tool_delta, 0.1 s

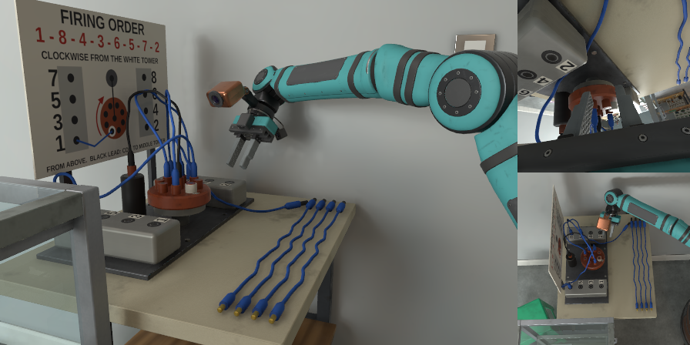R -50 207 1011, -39 79 -47, 75 -3 -66, 33. Camera 1142, 0 22 97, 100 0 0

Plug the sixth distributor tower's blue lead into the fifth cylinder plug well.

R517518478502522505500
